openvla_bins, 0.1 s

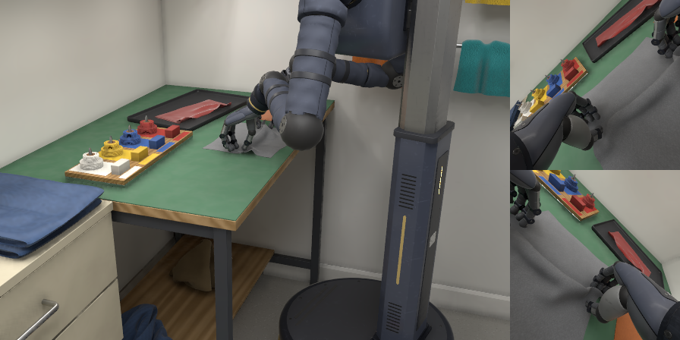R 33 -143 1884, -1 92 38, -98 -9 19, 23, tips 16 31 123, 21 67 124, 4 71 124, -12 72 122, -28 74 109. L -40 -68 1701, -1 93 38, 90 17 -41, 14, tips 16 -38 122, 21 -64 124, 4 -68 124, -12 -67 122, -28 -69 109. Base. Camera 596, 0 -93 -38

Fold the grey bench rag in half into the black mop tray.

128 128 128 128 128 128 103 128 128 128 128 129 128 128 129 128 128 128 128 128 128 128 128 128 128 128 128 128 93 128 131 128 128 127 128 128 127 128 128 127 128 128 127 128 128 128 128
